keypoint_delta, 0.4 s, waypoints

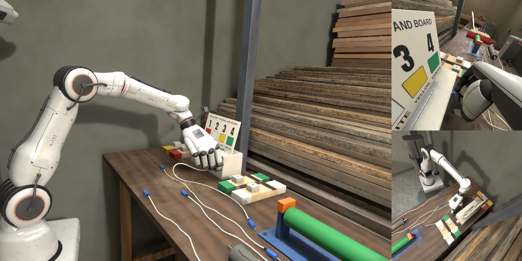R 89 408 1023, 28 95 15, 48 0 -88, 0, tips 23 52 156, 26 78 158, 10 64 88, -15 61 79, -32 59 72. Base. Camera 443, 1 24 97, 100 -5 0

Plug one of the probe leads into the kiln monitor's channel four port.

R505499503498500504502500497t506525486i505475483m500500501r500501500l501500500 B500500500
